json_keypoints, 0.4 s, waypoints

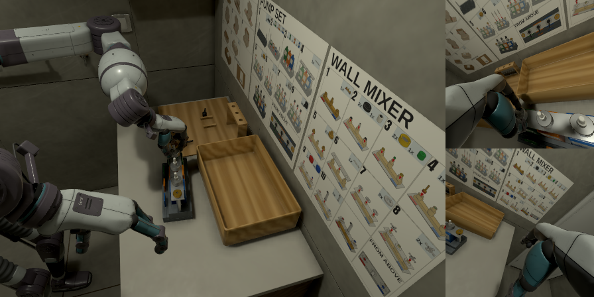R 613 -356 1210, 1 0 -100, 100 0 1, 119, tips 21 -14 152, 30 130 154, 6 130 154. L 693 74 1033, -2 0 -100, -79 -61 1, 12, tips 21 -36 153, 23 -83 154, 9 -54 88. Camera 764 -637 1711, 10 72 -69, 99 -11 2
{"right": {"points": [612.5, -356.7, 1329.7, 543.8, -356.2, 1209.2, 682.8, -356.1, 1210.1], "thumb": [21.3, -13.7, 151.9], "index": [29.9, 129.7, 153.6], "middle": [5.8, 130.3, 154.5]}, "left": {"points": [694.4, 74.4, 1153.3, 679.8, 64.5, 1033.6, 705.3, 84.2, 1033.2], "thumb": [21.4, -36.1, 153.0], "index": [22.8, -83.3, 154.4], "middle": [9.0, -54.2, 87.6]}}

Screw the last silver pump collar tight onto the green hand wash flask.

{"right": {"points": [612.4, -353.9, 1329.9, 542.8, -353.9, 1210.0, 681.8, -354.0, 1209.9], "thumb": [21.2, -13.5, 151.9], "index": [30.0, 129.5, 153.6], "middle": [5.7, 130.2, 154.5]}, "left": {"points": [694.7, 76.3, 1155.9, 683.2, 77.5, 1036.0, 702.8, 73.3, 1035.8], "thumb": [22.3, -46.0, 150.5], "index": [24.1, -72.8, 151.9], "middle": [9.0, -54.2, 81.6]}}
